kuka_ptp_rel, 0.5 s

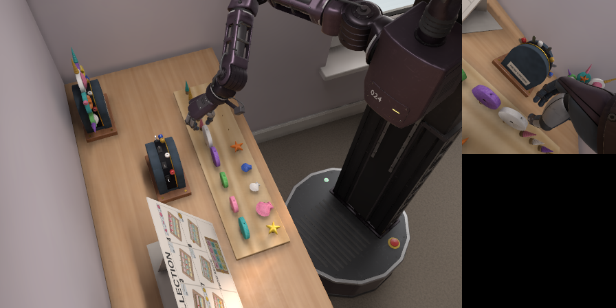R joints 83 81 -113 119 34 -61 77, 417 -369 130, -8 -12 -99, 94 -33 -4, 22, tips 13 23 104, 20 57 105, 5 57 105, -8 34 55, -18 33 50. Torso joints 697. Base. Camera 863 303 1215, -34 -42 -84, -77 64 0

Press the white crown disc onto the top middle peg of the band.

PTP_REL {A1 -3.05, A2 -0.06, A3 -1.17, A4 2.18, A5 -6.91, A6 -1.39, A7 5.55}
GRIP(26.4)
